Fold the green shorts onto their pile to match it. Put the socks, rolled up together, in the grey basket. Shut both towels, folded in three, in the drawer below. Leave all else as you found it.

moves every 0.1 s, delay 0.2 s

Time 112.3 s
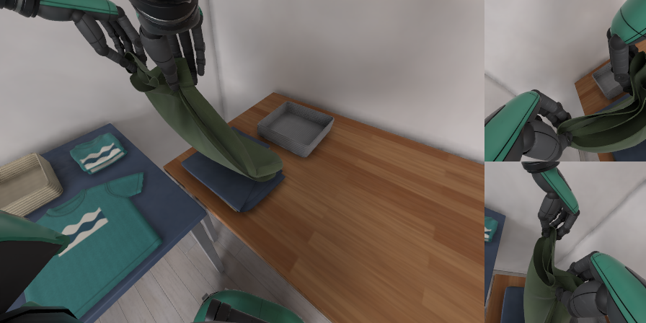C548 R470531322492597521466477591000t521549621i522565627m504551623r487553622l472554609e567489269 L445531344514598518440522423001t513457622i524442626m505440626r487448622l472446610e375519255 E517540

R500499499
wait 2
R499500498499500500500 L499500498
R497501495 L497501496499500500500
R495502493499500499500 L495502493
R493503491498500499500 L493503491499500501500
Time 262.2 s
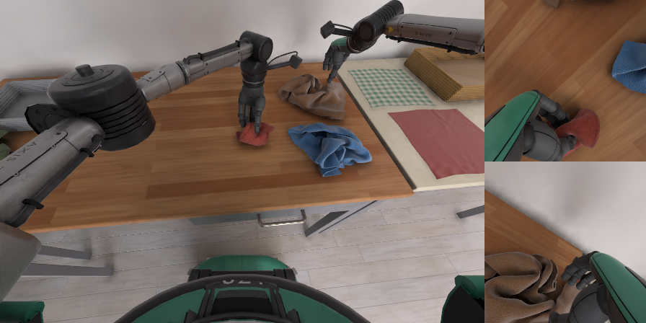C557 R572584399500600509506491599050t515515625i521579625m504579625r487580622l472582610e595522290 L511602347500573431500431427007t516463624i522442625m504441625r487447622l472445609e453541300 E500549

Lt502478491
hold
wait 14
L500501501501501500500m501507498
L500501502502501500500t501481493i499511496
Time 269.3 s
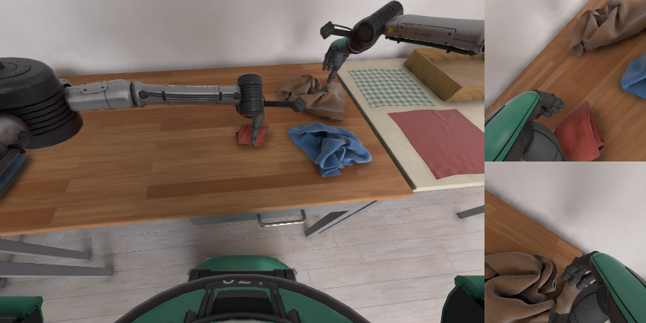C557 R572584399500600509506491599050t515515625i521579625m504579625r487580622l472582610e595522290 L510602348500600500489500401096t515511623i521397624m504396625r487396622l472397603e426538299 E500549

hold
L500501500
L500503501
L500506501
L500508500
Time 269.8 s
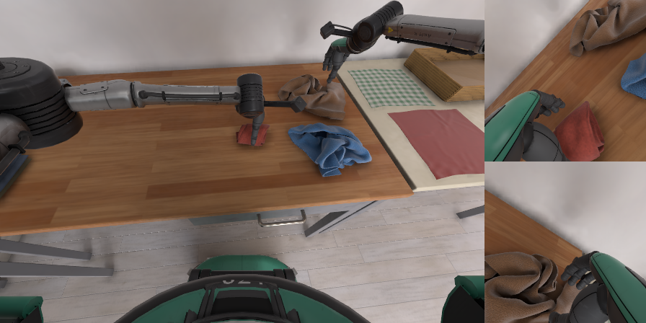C557 R572584399500600509506491599050t515515625i521579625m504579625r487580622l472582610e595522290 L510603348500600500489500401096t515511623i521396625m504395625r487394621l472397603e426538299 E500549

L500510500
L499510500
L499510500e501502500
L499508501e501501500
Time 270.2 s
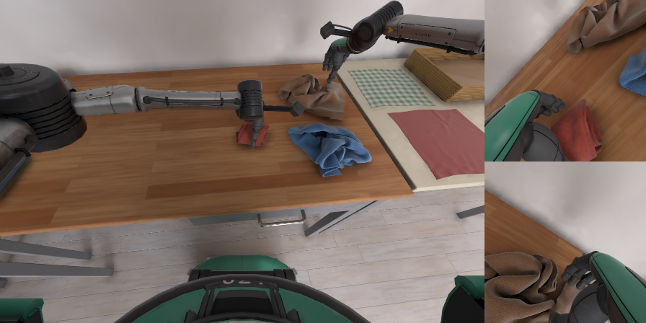C557 R572584399500600509506491599050t515515625i521579625m504579625r487580622l472582610e595522290 L510606349500600500489500401096t515511623i521396625m504395625r487394621l472397603e427540299 E500549

L500506501e501501500
L500504500501499500500
L500502500
hold
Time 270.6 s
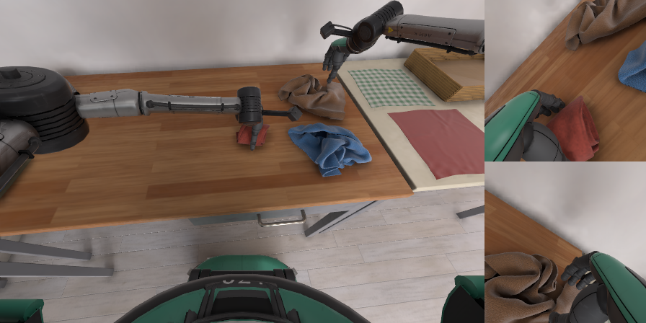C557 R572584399500600509506491599050t515515625i521579625m504579625r487580622l472582610e595522290 L510610349500600500489500401096t515511623i521396625m504395625r487394621l472397603e427541299 E500549

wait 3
L500501500
L500502500
L500503499
L500503499
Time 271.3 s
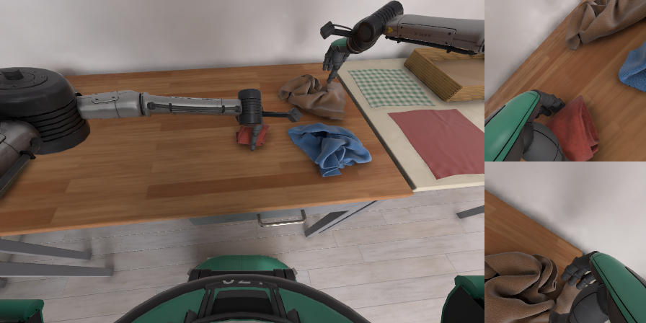C557 R572584399500600509506491599050t515515625i521579625m504579625r487580622l472582610e595522290 L510610349500600501490501401096t515511623i521396625m504395625r487394621l472397603e428541299 E500549

L500502500
L500502500
L500502500
L500503500
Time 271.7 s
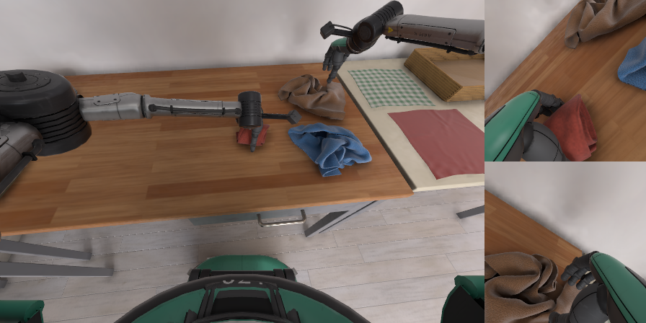C557 R572584399500600509506491599050t515515625i521579625m504579625r487580622l472582610e595522290 L510612349500600500490500401096t515511623i521396625m504395625r487394621l472397603e428542299 E500549

L500503500
hold
hold
hold
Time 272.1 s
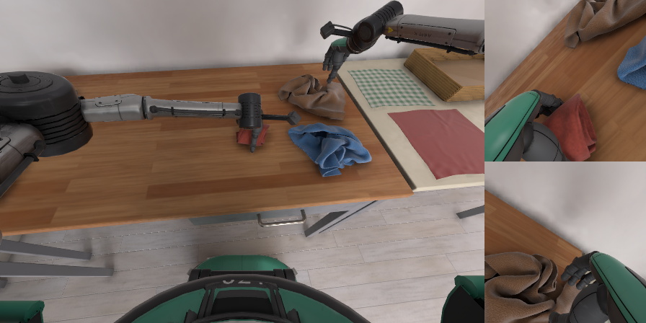C557 R572584399500600509506491599050t515515625i521579625m504579625r487580622l472582610e595522290 L510612349500600501490501401096t515511623i521396625m504395625r487394621l472397603e428543299 E500549

hold
L500503500t500499500m501500500
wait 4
Lt501498500m501499501
Lt501495501i500502501m501502501r500503500l500502501
L500502499m501503501
Lt500495502i500503501m500501500r500505500l500503502
Lt500491502i500504501m500502500
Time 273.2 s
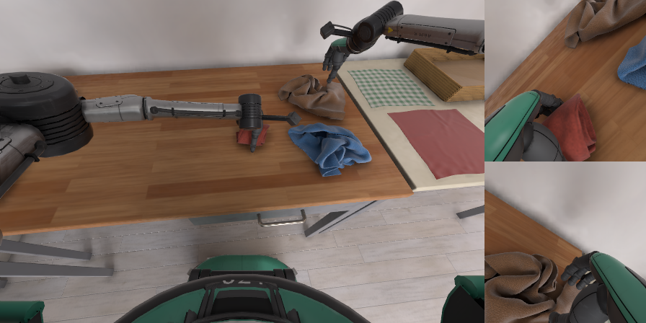C557 R572584399500600509506491599050t515515625i521579625m504579625r487580622l472582610e595522290 L510612349500600502490502401096t515510623i521396625m504396625r487396621l472398603e428543299 E500549

Lt500487503i500506502m500503501
L500502500t500484503i500506502m500505501
Lt500482502i500506501r500503500l500501501
L499502500
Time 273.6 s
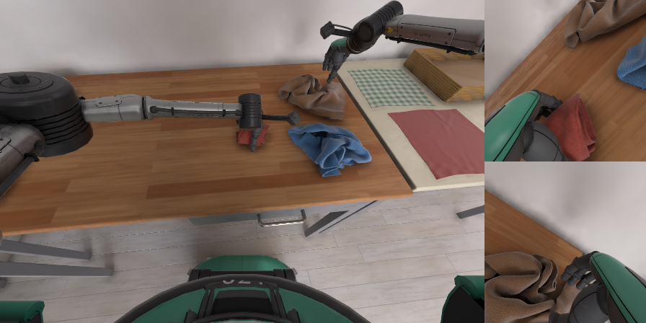C557 R572584399500600509506491599050t515515625i521579625m504579625r487580622l472582610e595522290 L510612349500600501490501401091t515505625i521401626m504396625r487400621l472401605e428543299 E500549

hold
L499503501t501490500
L499502501m500501500
Li500497499l500501500
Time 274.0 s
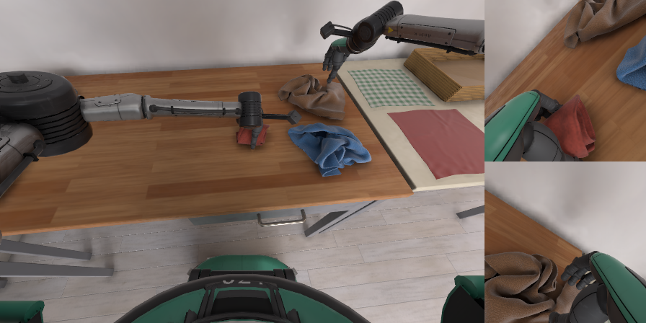C557 R572584399500600509506491599050t515515625i521579625m504579625r487580622l472582610e595522290 L510612349500600500490500401076t514496626i521410628m504400626r487402621l472402606e428542299 E500549

Lt501493500i500498499m500502500r500502500l500501501
Lt501493500i500499499m500502500l500502501
Li500499499r500502500
Lt500493500i500498499m500502500r500502500
L499502500500500500500i500498498l500501501
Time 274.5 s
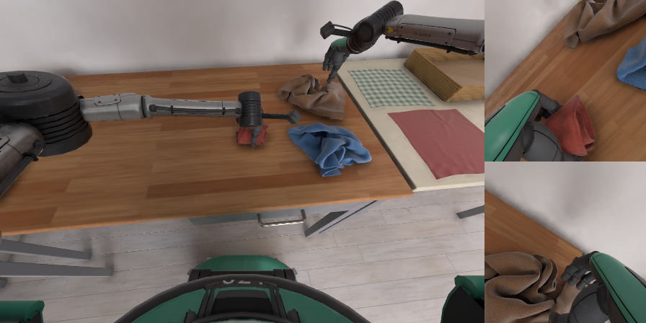C557 R572584399500600509506491599050t515515625i521579625m504579625r487580622l472582610e595522290 L510612349500600500490500401069t515491626i520412629m504402626r487404621l472403606e428542299 E500549

Lm500502500
Lt500494499i500499498r500501500
Lt501493499i500501499m500503500r500503500l500502501
Lt501492499i500503500m500504500r500504500l500502501
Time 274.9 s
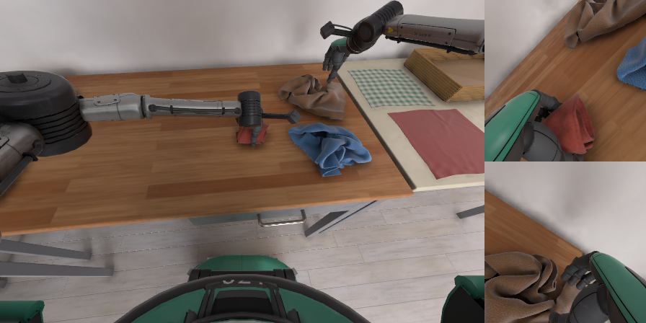C557 R572584399500600509506491599050t515515625i521579625m504579625r487580622l472582610e595522290 L510612349500600500490500401066t515488625i520411627m504404626r487406621l473406608e428542299 E500549

Lt501491498i500506499m500506499r500507500l500504501
L500502501t500491499i500506499m500506499r500507500l500505501
Lt500491499i500507499m500507500r500507500l500506501
L500502499t500492499i500508499m500507500r500507500l500507500
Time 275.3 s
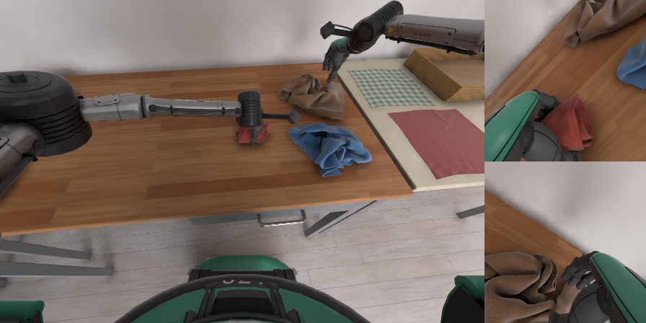C557 R572584399500600509506491599050t515515625i521579625m504579625r487580622l472582610e595522290 L510612349500600500490500401051t516480624i520416626m504410625r487413621l473411609e428542299 E500549

Lt500491498i500508499m500507499r500507500l500507500
L499502500t501491498i500507499m500507499r500507500l500507500
Lt500493499i500507500m500506500r500506500l500505500
Lt500495499m500505500r500505500l500505500
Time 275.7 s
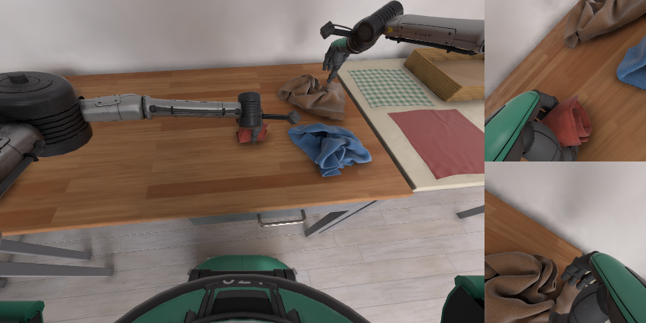C557 R572584399500600509506491599050t515515625i521579625m504579625r487580622l472582610e595522290 L510612349500600500490500401035t516471622i520423625m504419624r487421621l473420609e428542299 E500549

L500502499t500495499i500507499m500504500r500504500l500504500
Lt500495499i500507499m500505500r500505500l500504500
Li500506499l500503500
Lt500496500i500505500m500504500r500503500l500503500
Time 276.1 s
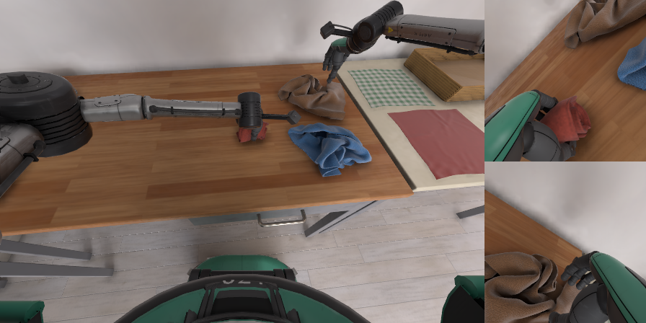C557 R572584399500600509506491599050t515515625i521579625m504579625r487580622l472582610e595522290 L510612349500600501490501401026t516466622i520428625m504424625r487426621l473425609e428543299 E500549

Lt500496500i500505500m500503500r500503500l500503500
Lt500496499i500505499m500503499l500503500
Lt500495499i500506499m500504500r500504500l500503500
Li500506499l500503500
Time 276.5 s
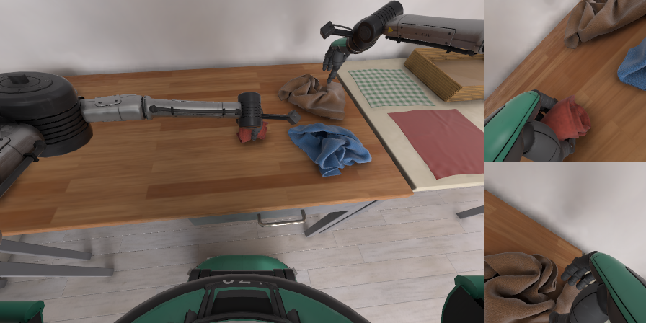C557 R572584399500600509506491599050t515515625i521579625m504579625r487580622l472582610e595522290 L510612349500600501490501401018t516463622i520431625m504428625r487431621l473429609e428543299 E500549

L499502499
Lt500495499i500506499m500502499r500502500l500502500
Li500506499m500502499r500502500
Ll500502500
Lt500495498i500506499m500502500
Lr500501500
